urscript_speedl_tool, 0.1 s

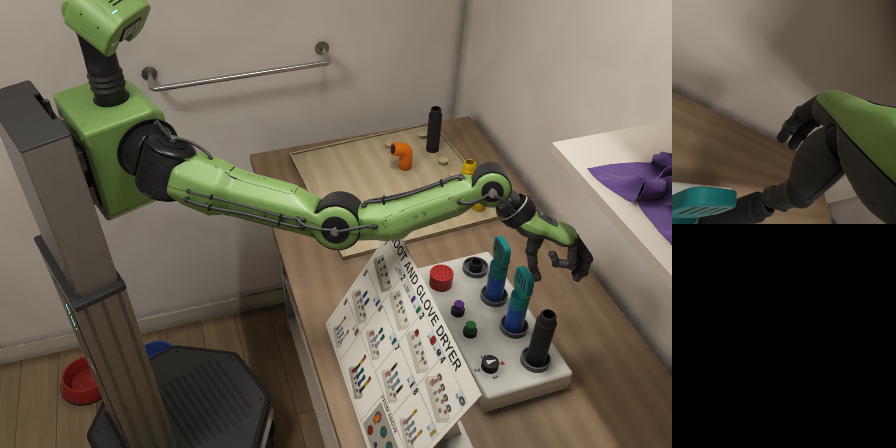R 394 925 888, 15 94 -31, 97 -19 -12, 54, tips 15 12 125, 24 81 125, 6 81 125, -10 40 66. Base. Camera 1187, -1 67 75, 100 2 0

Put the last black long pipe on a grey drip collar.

speedl(in_tool([0.069, 0.024, -0.048, -0.24, -0.09, -0.30]), a=5)
rq_move(110)
set_thumb([0.000, 0.000, 0.000])
set_index([0.000, 0.000, 0.000])
set_middle([0.000, 0.000, 0.000])
set_ring([0.000, 0.000, 0.000])
set_base([0.000, 0.000, 0.00])
